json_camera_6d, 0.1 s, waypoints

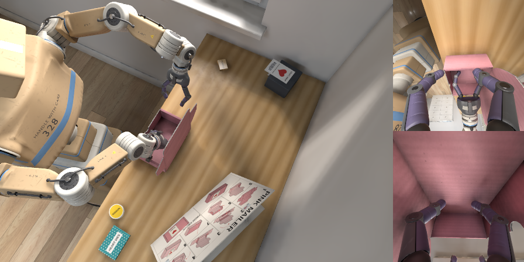R -126 27 1199, 23 -10 97, -88 -45 16, 51, tips 0 -34 146, 0 34 147. L -92 -129 1155, -20 65 73, 88 45 -17, 58, tips 0 38 146, 0 -37 147. Base. Camera 1152, 1 -36 -93
{"right": {"position": [-0.126, 0.027, 1.199], "rotation": [-0.419, 0.888, 0.192, -0.878, -0.449, 0.163], "gripper": 0.051, "thumb": [0.000, -0.034, 0.146], "index": [0.000, 0.034, 0.147]}, "left": {"position": [-0.092, -0.129, 1.155], "rotation": [0.441, -0.606, 0.662, 0.875, 0.454, -0.166], "gripper": 0.058, "thumb": [0.000, 0.038, 0.146], "index": [0.000, -0.037, 0.147]}, "base": [0.000, 0.000, 0.000]}

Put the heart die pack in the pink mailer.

{"right": {"position": [-0.126, 0.016, 1.171], "rotation": [-0.419, 0.888, 0.192, -0.878, -0.450, 0.163], "gripper": 0.051, "thumb": [0.000, -0.034, 0.146], "index": [0.000, 0.034, 0.147]}, "left": {"position": [-0.091, -0.129, 1.155], "rotation": [0.438, -0.612, 0.659, 0.877, 0.453, -0.162], "gripper": 0.058, "thumb": [0.000, 0.038, 0.146], "index": [0.000, -0.037, 0.147]}, "base": [0.000, 0.000, 0.000]}
